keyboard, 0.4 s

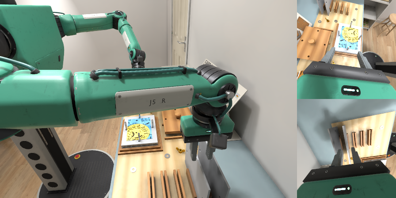R 118 353 282, 0 100 0, -100 0 -6, 32. L -71 381 714, 3 72 -69, -100 0 -5, 75. Base. Camera 1360, -4 51 86, 100 7 0

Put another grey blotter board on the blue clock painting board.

R> f8
